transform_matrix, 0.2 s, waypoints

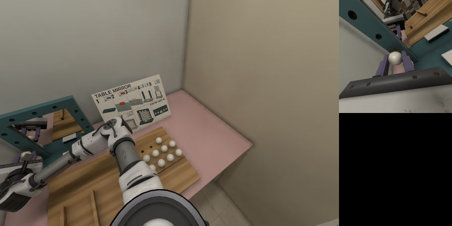R 634 547 145, 86 45 -22, 30 -81 -50, 34. Base. Head -12 44. Camera 250 -17 663, 70 -14 -70, -20 -98 0
matrix: 0.408 0.299 0.863 0.634 -0.366 -0.812 0.454 0.547 0.837 -0.501 -0.222 0.145; gripper: 0.034
base: 0.000 0.000 0.000
head: -0.204 0.776

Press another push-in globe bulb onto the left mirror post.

matrix: 0.408 0.300 0.862 0.639 -0.365 -0.812 0.455 0.549 0.836 -0.501 -0.222 0.145; gripper: 0.000
